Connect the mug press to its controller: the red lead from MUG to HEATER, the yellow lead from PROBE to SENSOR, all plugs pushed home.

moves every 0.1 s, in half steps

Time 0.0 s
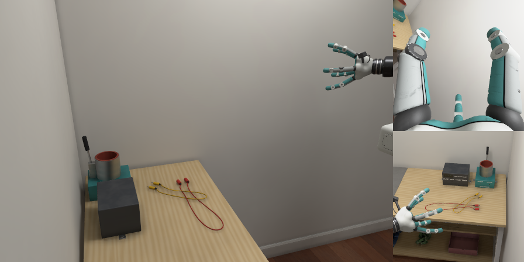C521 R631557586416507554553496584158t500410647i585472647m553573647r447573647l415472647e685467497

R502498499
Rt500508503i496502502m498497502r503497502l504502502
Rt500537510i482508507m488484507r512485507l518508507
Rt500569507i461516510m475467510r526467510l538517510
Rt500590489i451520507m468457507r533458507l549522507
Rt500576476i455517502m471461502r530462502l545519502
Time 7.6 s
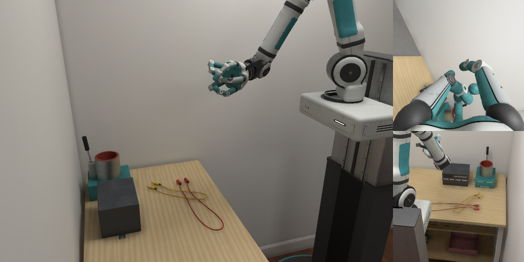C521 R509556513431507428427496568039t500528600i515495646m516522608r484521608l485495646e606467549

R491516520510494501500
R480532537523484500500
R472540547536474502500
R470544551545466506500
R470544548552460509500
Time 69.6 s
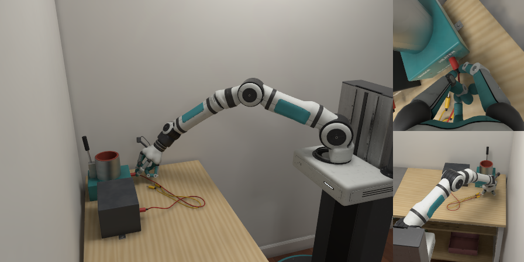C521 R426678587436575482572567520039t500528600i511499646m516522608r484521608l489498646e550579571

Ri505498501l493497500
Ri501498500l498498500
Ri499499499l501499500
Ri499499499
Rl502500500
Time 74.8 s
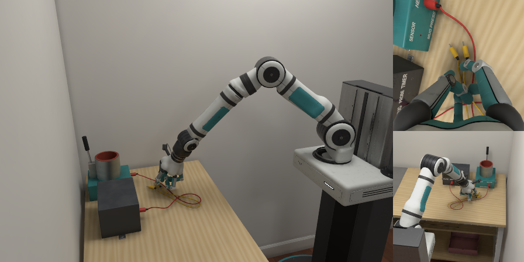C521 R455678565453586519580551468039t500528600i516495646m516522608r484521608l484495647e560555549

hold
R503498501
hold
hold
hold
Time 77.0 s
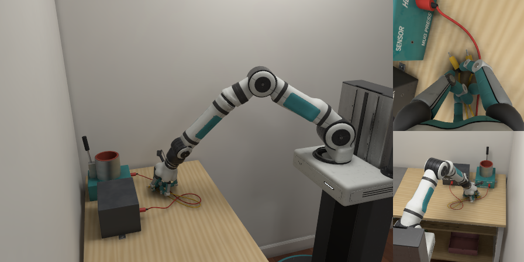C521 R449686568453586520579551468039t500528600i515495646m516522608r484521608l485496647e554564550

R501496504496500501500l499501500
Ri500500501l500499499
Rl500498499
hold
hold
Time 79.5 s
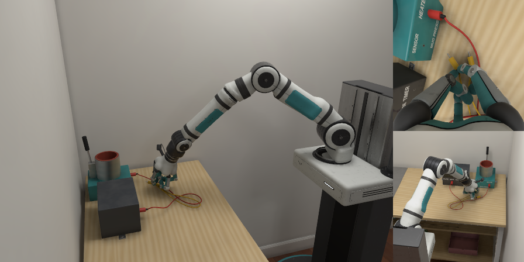C521 R448679568453586520579551468039t500528600i508498647m516522608r484521608l491499647e557560550

R503492501
hold
hold
R502484499502498506500
R504472499506496511500
R510468491508492512500
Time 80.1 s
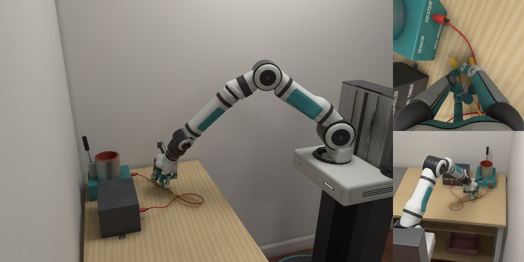C521 R449675568449583521578555470039t500528600i508498647m516522608r484521608l491499647e559557550

R513472481506488513500
R515478474504484511500
R521486468499480511500
R533490447490466508500
R545490426482450504500
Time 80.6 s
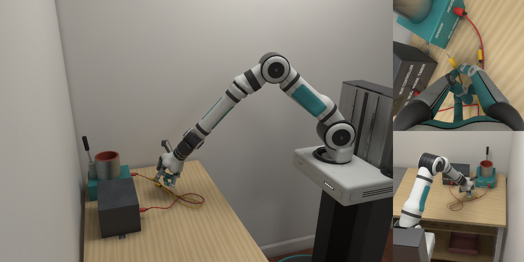C521 R453670558438578510576563485039t500528600i508498647m516522608r484521608l491499647e565550549

R540490436484456501500
R529496455488468496500
R520502464491476490500
R517500467494478487500
R514500466499480485500
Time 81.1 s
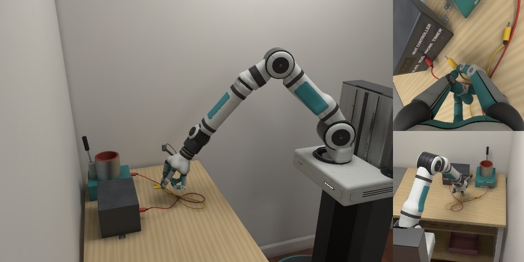C521 R460669544443580482581558503039t500528600i507496647m516522608r484521608l491501647e568547550

R511500463503480484500
R498508463506482485500
R480520466508488487500
R470526474506492492500
R467524483
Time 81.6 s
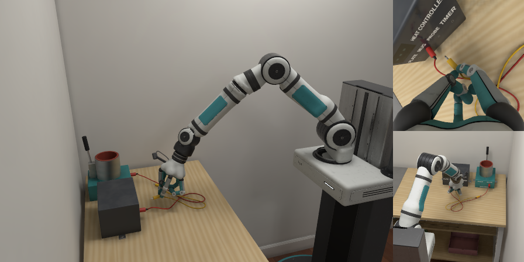C521 R458674534456588480587547517039t500528600i507496647m516522608r484521608l491501647e563552546

R477514493500500500500
R491504497
hold
R502500499
hold
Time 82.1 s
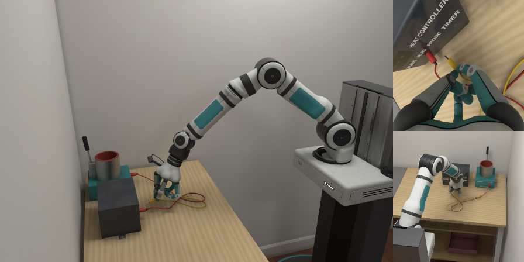C521 R454676533456588480587547517039t500528600i507496647m516522608r484521608l491501647e560555546

hold
hold
R498498501498504501500
R493498498496508499500
R488500496495514497500
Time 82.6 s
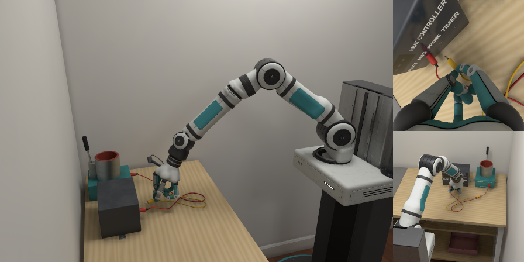C521 R453676532456588480588547512039t500528600i507496647m516522608r484521608l491501647e559556546

R488500496493518498500
R488500496491520499500
R489500497491518499500
R491500497495514497500
R493500498497508499500
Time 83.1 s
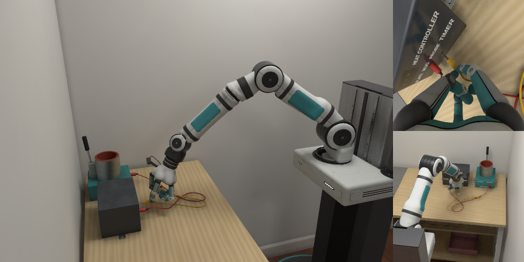C521 R449677531455587482589545495039t500528600i507496647m516522608r484521608l491501647e558558544

R497500499498504501500
hold
hold
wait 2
R496496499501502502500
R489496497499502504500
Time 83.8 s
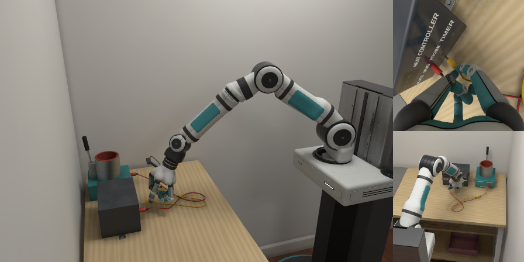C521 R449677531454587482589546494039t500528600i507496647m516522608r484521608l491501647e557559544

R488498496
R491498497
R491498499
R493498498
R493496498
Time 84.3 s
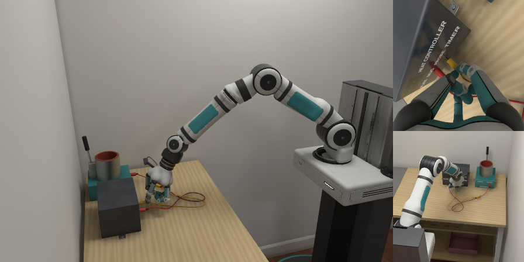C521 R445677530453586482588547493039t500528600i507497647m516522608r484521608l491502647e556561544

R493496498
R491496497
R491496497
R493496498
Ri497499498l505489498
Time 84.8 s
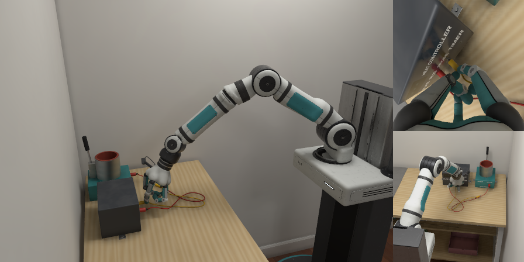C521 R444677530453586482588547493039t500528600i508499647m516522608r484521608l492504646e555562544

Ri496498497l503488498
Ri496497497l502488499
Ri493497496l504489497
Ri507496501l493497501
Ri508498501l492503501
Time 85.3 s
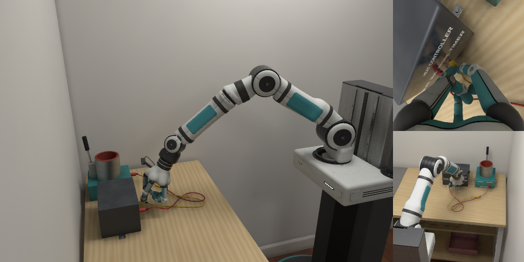C521 R443677529453586482588547493039t500528600i506496645m516522608r484521608l493489645e555562543

Ri509499502l492506502
hold
hold
hold
hold
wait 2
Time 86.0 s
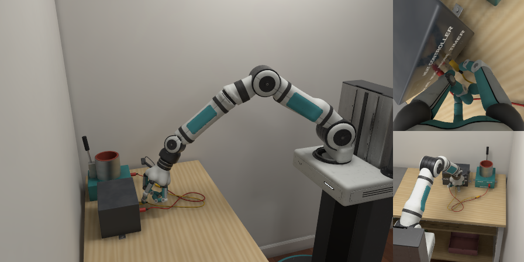C521 R443677529453586482588547493039t500528600i515495646m516522608r484521608l485495647e555562543

hold
R505504503499486503500
R508508506499472504500
R509510508497468505500
R508508506497470505500
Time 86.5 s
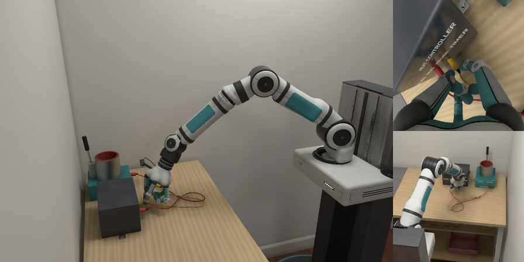C521 R444678530454585475587549505039t500528600i515495646m516522608r484521608l485495647e554563546

R505504503499480503500
hold
hold
Ri493503499l507503499
hold
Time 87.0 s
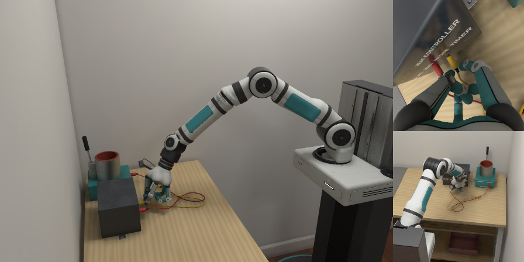C521 R445679530456584469585550515039t500528600i514495647m516522608r484521608l486495647e554564547

Ri492503499l508503498
hold
Ri492502497l508503497
Ri489503496l510503496
Ri488503494l511502496
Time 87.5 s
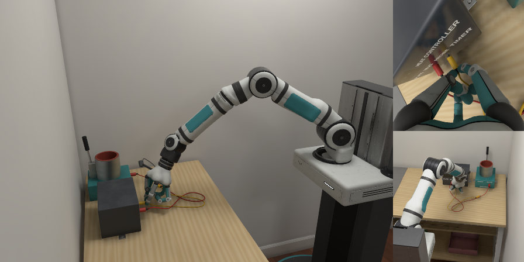C521 R445679530456584469585550515039t500528600i509498647m516522608r484521608l491498647e554564547

Ri486502492l513502493
Ri486501491l516501490
Ri486500492l515500491
hold
hold
R497498499
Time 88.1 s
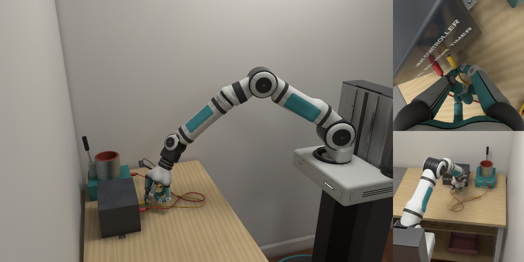C521 R445679530456584469585550515039t500528600i509498648m516522608r484521608l491498647e554564547

R491496499
R489494497
R486494496
R484496495
R482494496
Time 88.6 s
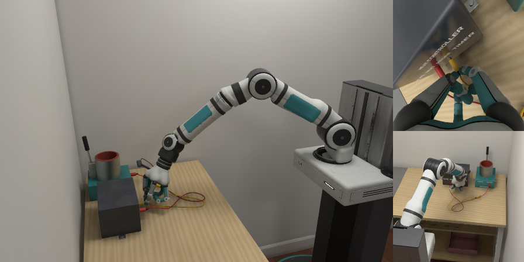C521 R443679530457585469586549515039t500528600i508504646m516522608r484521608l491503646e553566547

R482492496i497493499l504493499
R479492494i496488498l506489498
R477492495i496488498l506489498
R477492495i495489498l507489498
Ri493489499l507489498
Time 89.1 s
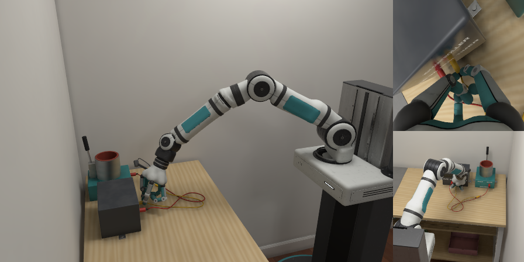C521 R441678529457585469586549515039t500528600i510505644m516522608r484521608l492505644e552567547

Ri492490500l507489499
hold
hold
R486496496
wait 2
R495498497
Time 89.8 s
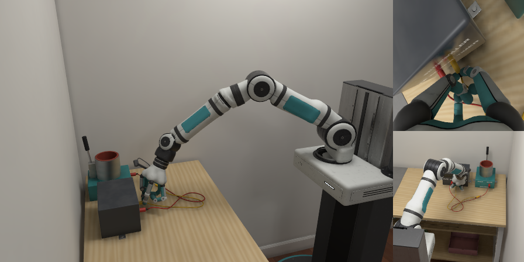C521 R441678529457585469586549515039t500528600i509506645m516522608r484521608l491506645e551567547

R503500501
R509502501
R511502501
R506502500
Ri494498497l505499498
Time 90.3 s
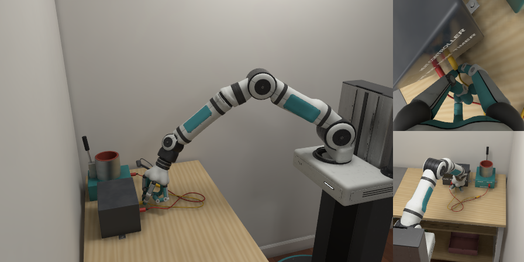C521 R443679529456584469585550515039t500528600i509498647m516522608r484521608l491497646e553565547

Ri491499495l508500497
Ri488499493l510501496
Ri498497498l499497499
Ri504495500l493495501
Ri506494501
Ri507495501l493496500
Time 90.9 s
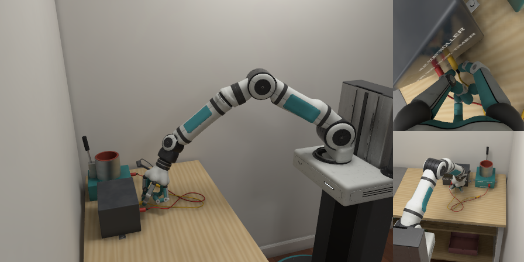C521 R443679529456584469585550515039t500528600i512496646m516522608r484521608l487495647e553565547

Ri509496502l494498500
Ri504500502l499501500
Ri500502500l501502500
Ri497503499
hold
Ri498501499
hold
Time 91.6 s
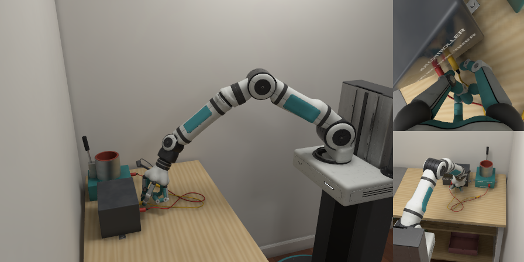C521 R443679529456584469585550515039t500528600i516495647m516522608r484521608l484495647e553565547

hold
R512474504
R526450508499502503500
R545444515496508506500
R558452523494514508500
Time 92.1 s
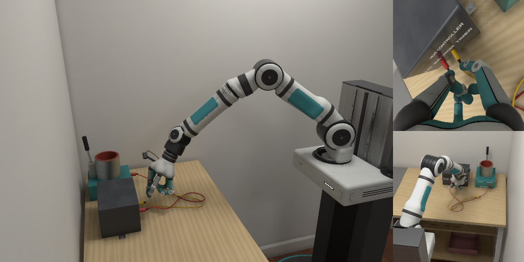C521 R450669532452582469584553510039t500528600i516495647m516522608r484521608l485495647e559557548

R554468529495522510500
R541486535496530512500
R530498539501532510500
R522502541506532506500
R519504544509538503500
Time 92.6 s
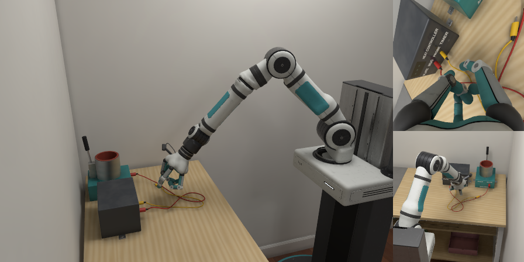C521 R458667542438577486579560487039t500528600i516495647m516522608r484521608l485495647e569546548

R518510561516550499500
R518514572521558493500
R514514561516550491500
R511514547511538488500
R506514544506532487500
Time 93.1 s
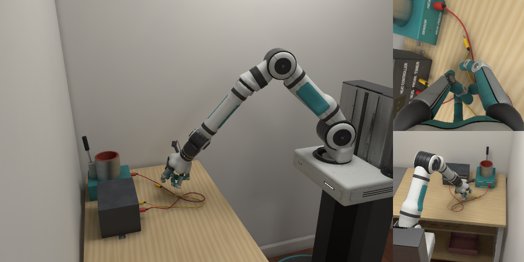C521 R462671559447581522572558462039t500528600i516495647m516522608r484521608l485495647e568547545

R502518546503530484500
R496526537499522485500
R489528523497512492500
R489522512499506498500
hold
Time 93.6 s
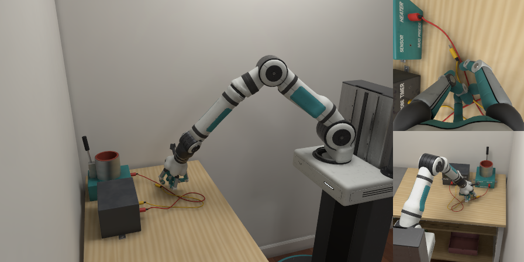C521 R461678566457586529571551451039t500528600i516495647m516522608r484521608l485495647e562553547

R501500502
R503498501500500500500
hold
R500498500
hold
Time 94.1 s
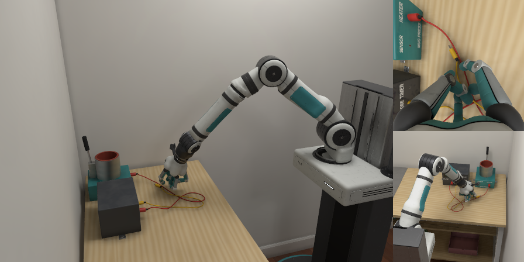C521 R461677566458586529571551451039t500528600i516495647m516522608r484521608l485495647e561554547

hold
hold
R498506494498500501500
R495514485495502504500
R492522477492504507500
R489528474490504508500
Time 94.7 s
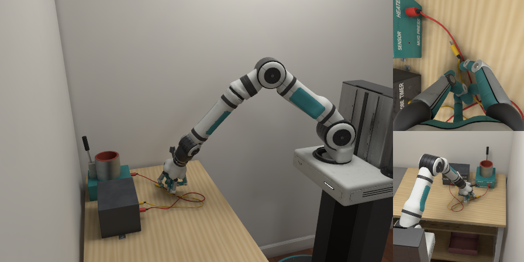C521 R459681563456586527568551448039t500528600i516495647m516522608r484521608l485495647e560556546

R494526481491502505500
R499518492
R502510499
R503508501
R501504502
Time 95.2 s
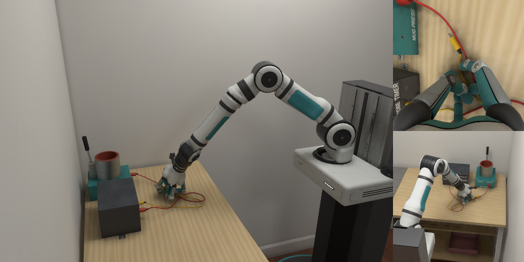C521 R458686561454586524567551446039t500528600i516495647m516522608r484521608l485495647e557559546

hold
R502500499
hold
hold
hold
R501498508i501501500
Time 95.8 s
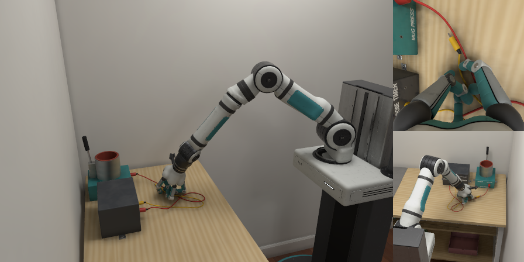C521 R458686561454586524567551446039t500528600i515494647m516522608r484521608l485495647e557559546

R499498517
R499498523i501501500
R499498528i502501501
R499498530
R498498526i503500502
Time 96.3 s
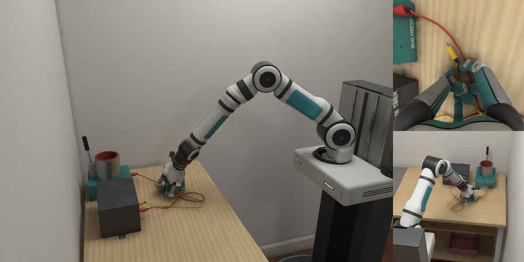C521 R457686567454586524567551446039t500528600i515496646m516522608r484521608l485495647e557559549

R494498519i503499502
R492498513i503498502
R492500507i503497502
R493500504i502497501
Ri501498500
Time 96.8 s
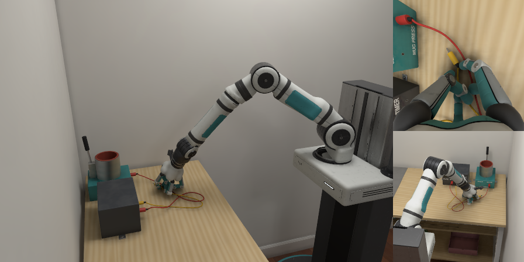C521 R455686570454586524567551446039t500528600i517493648m516522608r484521608l485495647e556560550

Ri500500499
R500498500i498502498
hold
Ri499502500
hold
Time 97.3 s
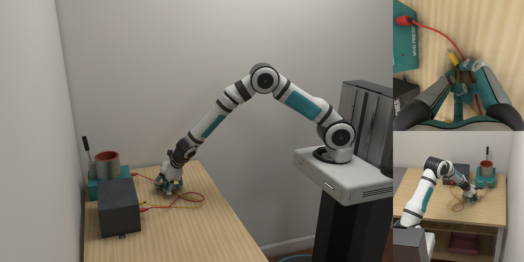C521 R455686570454586524567551446039t500528600i515495646m516522608r484521608l485495647e556561550

R503498501
R502498506504496499500
R503498509509492495500
R499498509
R496498506
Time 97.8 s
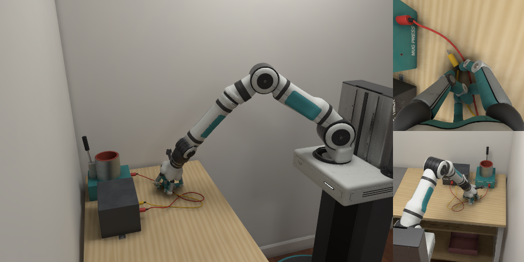C521 R455686571455586526570551450039t500528600i515495647m516522608r484521608l485495647e556561551

R496498506
Ri501499500
hold
hold
R499496504504498499500
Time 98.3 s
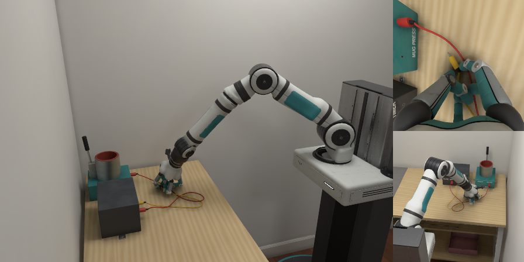C521 R454686572455586526570551451039t500528600i516495647m516522608r484521608l485495647e555562551

R496496506507496496500
R497498503
hold
R503498501502500499500
hold
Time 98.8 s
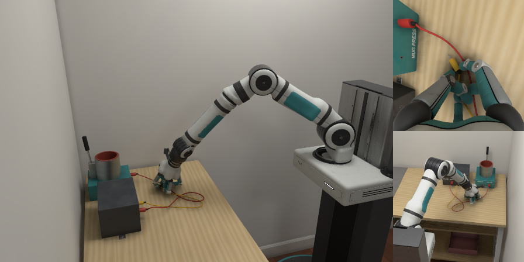C521 R453686573457586528572551454039t500528600i516495647m516522608r484521608l485495647e555562551

hold
hold
Ri493503499l508502499
hold
Ri493503499l508502499
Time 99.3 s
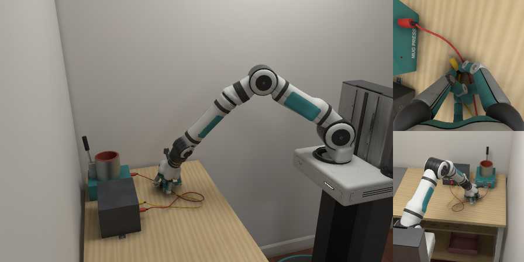C521 R453686573457586528572551454039t500528600i512497647m516522608r484521608l489496647e555562550

Ri492502499l509503497
Rl509503497
Ri492501498l511503495
Ri489501496l513504493
Rl516504490
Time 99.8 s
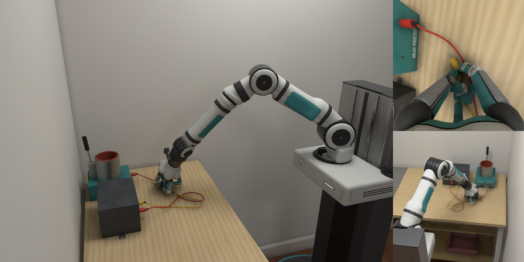C521 R453685573457586528572552454039t500528600i511497649m516522608r484521608l492499647e555562550

hold
hold
R501500502
R501494502
R501486502
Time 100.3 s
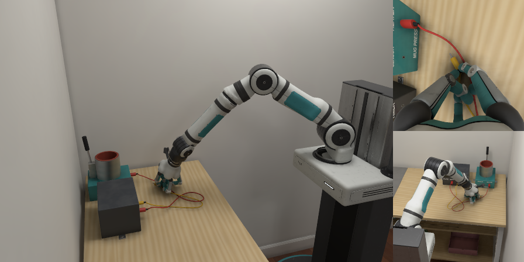C521 R453685573457586528572551454039t500528600i510498649m516522608r484521608l496499645e555562550

R503478501
R503470501l495498502
R503466501
R502478499l496498502
hold
